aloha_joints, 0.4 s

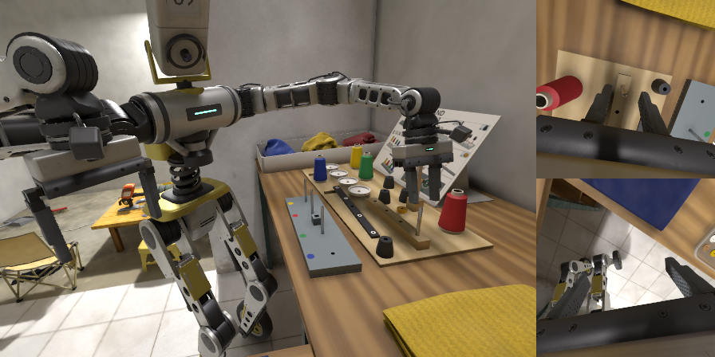R joints 146 84 -128 125 -75 102 -139, 310 -347 1037, 0 0 -100, 0 -100 0, 110. L joints 95 24 -103 55 -76 69 -15, 625 159 938, 18 -18 -97, -70 -71 0, 40. Torso joints 397. Base. Camera 681 -445 1208, -60 72 -35, 79 61 -9
[1.653, 0.412, -1.802, 0.957, -1.322, 1.206, -0.269, 0.36, 2.549, 1.472, -2.228, 2.190, -1.315, 1.778, -2.427, 1.00, 0.397, 0.000, 0.000, 0.000]

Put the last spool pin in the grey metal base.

[1.636, 0.411, -1.805, 0.956, -1.330, 1.182, -0.264, 0.36, 2.548, 1.470, -2.228, 2.189, -1.315, 1.778, -2.427, 1.00, 0.397, 0.000, 0.000, 0.000]
